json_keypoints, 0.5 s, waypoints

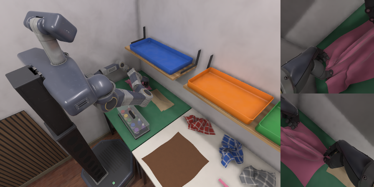R 599 28 55, 0 0 -100, 99 -13 0, 0, tips 16 42 123, 21 55 125, 4 54 125, -12 50 122, -28 52 110. L 654 214 15, 0 0 -100, -96 28 0, 39, tips 15 -19 124, 21 -73 125, 4 -73 125, -13 -75 122, -27 -77 110. Base. Camera -118 -653 915, 50 51 -69, 67 -74 -6
{"right": {"points": [598.7, 27.3, 175.3, 588.7, 28.8, 55.3, 608.6, 26.2, 55.3], "thumb": [16.0, 41.6, 122.7], "index": [21.1, 55.2, 125.2], "middle": [4.3, 53.8, 124.6], "ring": [-12.5, 50.3, 121.6], "little": [-27.6, 51.7, 109.6]}, "left": {"points": [654.3, 214.2, 134.8, 626.2, 222.2, 14.7, 682.7, 205.5, 14.9], "thumb": [14.7, -19.3, 124.4], "index": [21.0, -73.2, 125.3], "middle": [4.2, -73.2, 125.2], "ring": [-12.7, -74.8, 121.7], "little": [-27.4, -76.6, 109.5]}, "base": [0.0, 0.0, 0.000]}

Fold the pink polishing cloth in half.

{"right": {"points": [598.9, 27.2, 175.0, 588.9, 28.7, 55.0, 608.7, 26.1, 55.0], "thumb": [16.6, 55.5, 116.8], "index": [19.8, 45.8, 122.0], "middle": [4.5, 50.1, 122.9], "ring": [-12.5, 50.9, 121.6], "little": [-27.5, 51.6, 109.6]}, "left": {"points": [653.6, 214.1, 126.9, 622.1, 223.1, 7.1, 684.1, 204.7, 6.8], "thumb": [13.7, -10.8, 124.2], "index": [21.0, -73.9, 125.5], "middle": [4.2, -75.0, 125.0], "ring": [-12.7, -74.9, 121.7], "little": [-27.3, -76.8, 109.5]}, "base": [-0.2, 0.0, 0.000]}
